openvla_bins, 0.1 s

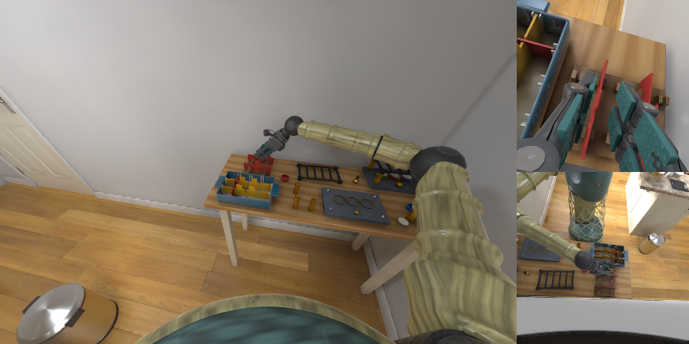R 13 -93 903, -63 48 60, 23 -63 75, 25. Camera 641, 0 -76 -65

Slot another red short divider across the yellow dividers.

124 133 134 128 128 128 57
